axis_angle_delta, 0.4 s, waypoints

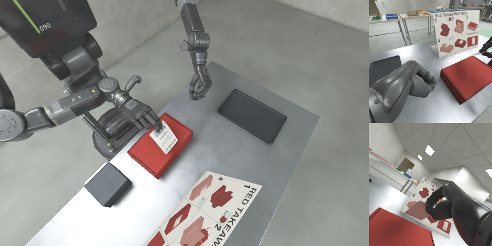R 559 0 193, 72 3 -69, 69 2 72, 0, tips 15 42 123, 23 52 125, 7 54 125, -10 42 56, -22 42 51. L 541 217 150, -5 -58 -82, -100 9 0, 0, tips 14 -43 123, 24 -49 125, 6 -51 126, -10 -41 60, -22 -40 55. Base. Camera 822 -149 747, -32 36 -87, 74 67 0

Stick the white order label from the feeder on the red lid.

right position: -1.2 -0.1 -3.4; rotation: -0.17 0.97 -0.19 0.7; thumb: 0.1 0.8 -0.3; index: -0.1 -0.5 -0.2; middle: -0.1 -0.4 -0.2; ring: 0.1 -0.1 0.0; little: 0.0 0.0 0.0
left position: 2.2 -6.8 -0.9; rotation: 0.62 -0.52 -0.58 0.1; thumb: 0.2 -0.2 -0.1; index: -0.1 0.1 -0.1; middle: 0.0 0.2 -0.2; ring: 0.0 0.0 0.0; little: 0.0 0.0 0.0
base: 0.0 0.0 0.0
